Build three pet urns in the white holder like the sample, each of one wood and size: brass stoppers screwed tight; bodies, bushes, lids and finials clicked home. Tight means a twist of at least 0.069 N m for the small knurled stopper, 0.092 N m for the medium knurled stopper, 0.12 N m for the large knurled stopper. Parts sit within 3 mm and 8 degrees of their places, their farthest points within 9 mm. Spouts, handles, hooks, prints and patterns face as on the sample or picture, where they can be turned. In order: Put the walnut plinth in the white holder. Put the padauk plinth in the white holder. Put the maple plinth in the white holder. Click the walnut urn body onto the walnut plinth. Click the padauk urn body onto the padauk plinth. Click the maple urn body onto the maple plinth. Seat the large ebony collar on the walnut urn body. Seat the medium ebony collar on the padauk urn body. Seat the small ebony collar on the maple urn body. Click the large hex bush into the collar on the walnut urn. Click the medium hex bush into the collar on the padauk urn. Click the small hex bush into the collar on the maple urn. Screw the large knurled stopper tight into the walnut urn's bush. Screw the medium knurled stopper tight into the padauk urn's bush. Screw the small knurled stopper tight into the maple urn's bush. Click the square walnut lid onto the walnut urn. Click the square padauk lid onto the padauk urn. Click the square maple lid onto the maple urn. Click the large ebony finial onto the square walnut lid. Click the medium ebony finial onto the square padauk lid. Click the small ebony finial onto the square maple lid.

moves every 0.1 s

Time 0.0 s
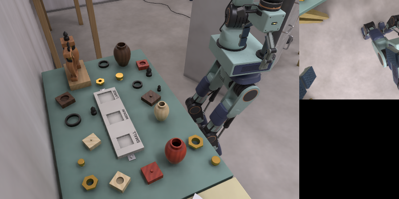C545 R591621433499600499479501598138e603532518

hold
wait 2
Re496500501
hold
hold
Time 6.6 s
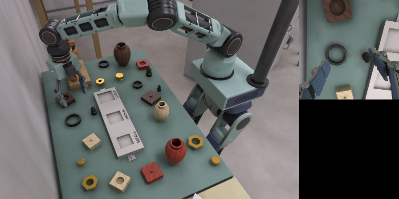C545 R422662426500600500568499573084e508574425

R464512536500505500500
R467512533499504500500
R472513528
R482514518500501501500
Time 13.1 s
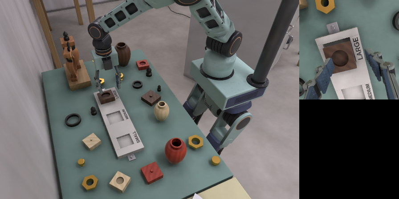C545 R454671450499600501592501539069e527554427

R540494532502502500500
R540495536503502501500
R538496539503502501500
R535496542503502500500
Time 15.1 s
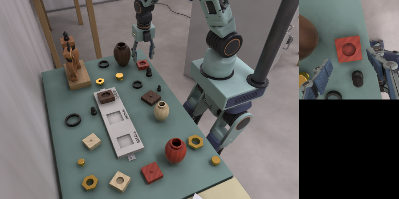C545 R491672508496599510591500541075e534541453

R500500503500482500500
R500500502500481500500
R500501502500482500500
R499500502500482501500
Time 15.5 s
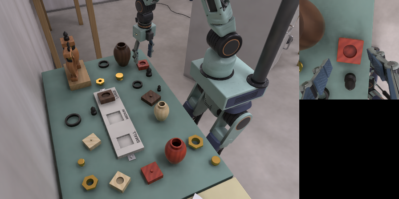C545 R490672509493599508577500564078e536540458

R500500501500482500500
R500500501500482500500
R499501501500482500500
R500501502500483500500
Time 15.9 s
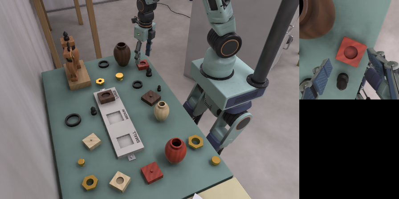C545 R490672510491599506554500584078e538539462

R500501502500482500500
R500501502500482500500
R500501502500483500500
R500501501500482501500
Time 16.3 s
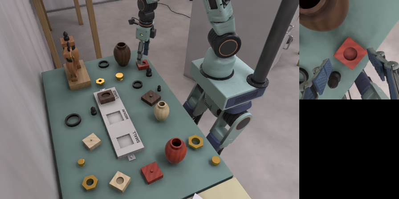C545 R490672511490599504532500595078e539539465

R499501501500482501500
R500501501500483500500
R500501501500482500500
R500501501500482500500
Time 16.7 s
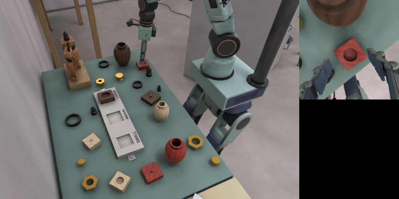C545 R490673511489599501505500600078e539538468

R499501501500482500500
R499502501500482500500
R500503501500482500500
R501508501500486500500
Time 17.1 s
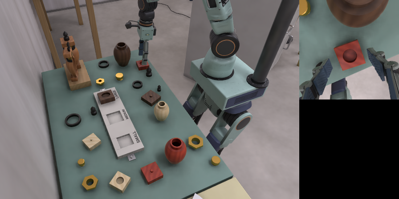C545 R490674512490599498475499597078e539539471

R500512501500490500500
R500514500e487506504
R500513500e488506502
R500509500500500500500
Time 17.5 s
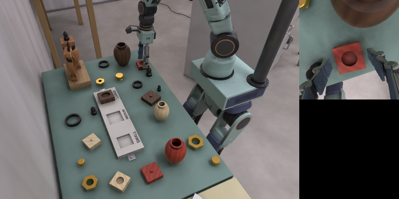C545 R490680512490599497469500595078e534541473

hold
hold
R500499500500500500468
hold
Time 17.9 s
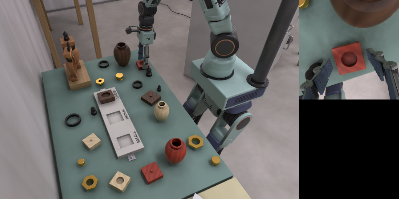C545 R490680512490599497469500595071e533542473

R500500500
hold
hold
hold
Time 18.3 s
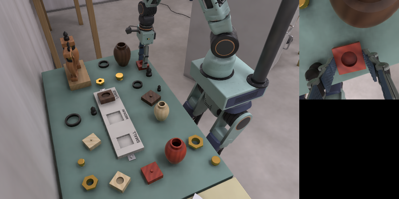C545 R490680512490599497469500595058e533542473

hold
hold
R500490499
R500478497
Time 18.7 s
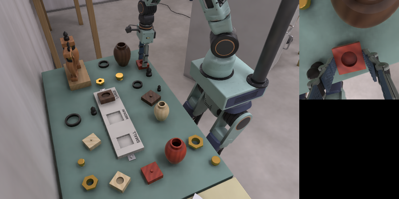C545 R490677512490599497469500595058e535541473

R498466490
R495461481
R491469468500499500500
R488481456500498500500
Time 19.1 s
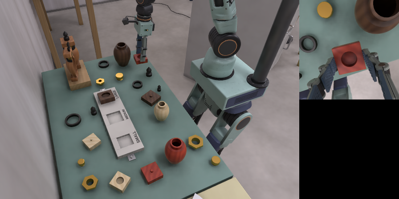C545 R487663501489599497469499595058e548535467

R486495450500498499500
R486502448499498499500
R486505448499498500500
R486505448
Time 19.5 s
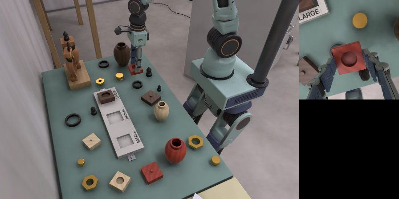C545 R481664478490599497466499594058e550535462

R485505448499498500500
R485505449499498500500
R486505448499498500500
R486504448
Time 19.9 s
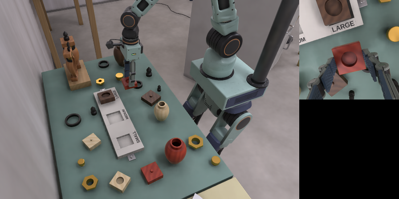C545 R476666459491600497464500593058e546536455

R486504449500498501500
R486505449
R486505448499498500500
R486504449499498500500
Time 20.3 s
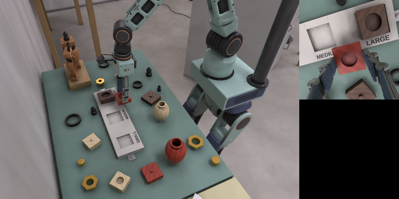C545 R469668433491600497461500592058e541539446

R486504452
R488504456
R491503467
R494502478e497506487
